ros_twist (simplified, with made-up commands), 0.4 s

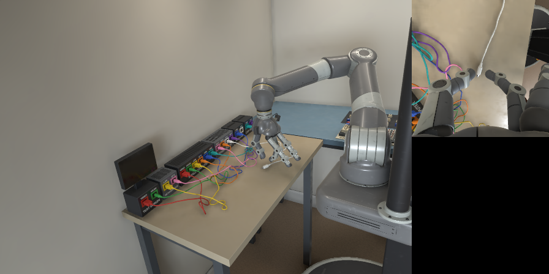R 437 -29 54, -1 -1 -100, -99 13 1, 21, tips 0 -23 176, 30 125 157, 0 21 178, -30 124 157. Base. Camera -143 940 653, 63 -67 -40, -76 -64 -13

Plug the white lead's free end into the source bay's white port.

twist: {linear: {x: 0.007, y: 0.021, z: -0.001}, angular: {x: 0.01, y: 0.00, z: 0.04}}
gripper: {position: 0.021}
thumb: {thumb_x: 0.000, thumb_y: 0.000, thumb_z: 0.000}
index: {index_x: 0.000, index_y: 0.000, index_z: 0.000}
middle: {middle_x: 0.000, middle_y: 0.000, middle_z: 0.000}
ring: {ring_x: 0.000, ring_y: 0.000, ring_z: 0.000}
cmd_vel: {linear: {x: 0.000, y: 0.000}, angular: {z: 0.000}}
